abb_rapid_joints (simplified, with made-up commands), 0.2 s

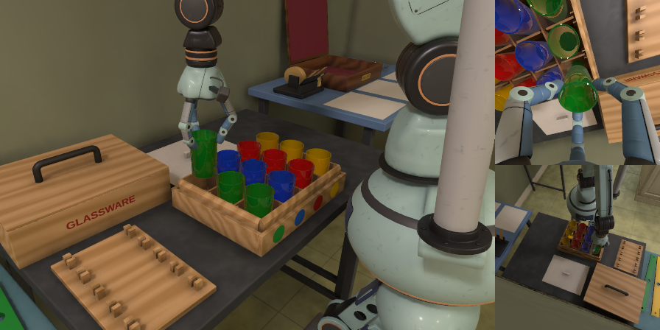R joints -15 14 121 -3 38 -10, 377 106 170, 0 0 -100, 89 46 0, 51, tips 0 -32 146, 30 17 146, -29 17 146. Torso joints 289. Base. Camera -26 707 482, 40 -79 -46, -89 -46 3
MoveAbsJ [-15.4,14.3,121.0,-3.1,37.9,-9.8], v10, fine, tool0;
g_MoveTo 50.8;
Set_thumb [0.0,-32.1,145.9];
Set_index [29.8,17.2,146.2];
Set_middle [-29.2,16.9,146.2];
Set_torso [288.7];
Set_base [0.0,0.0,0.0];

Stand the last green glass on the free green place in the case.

MoveAbsJ [-15.6,14.9,121.4,-3.2,36.9,-9.6], v40, fine, tool0;
g_MoveTo 35.9;
Set_thumb [0.0,-16.1,140.7];
Set_index [7.7,4.8,136.9];
Set_middle [-6.4,5.5,137.2];
